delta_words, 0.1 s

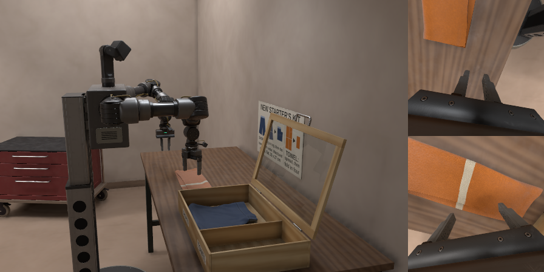R -68 612 1910, 0 100 0, 72 -1 -70, 98. L -241 569 2220, 0 100 0, -97 0 -23, 30. Base. Camera 717, 0 22 98, 100 1 0

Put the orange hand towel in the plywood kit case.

R right 3 down 5 away 20 cw 10 open 3 B500500500
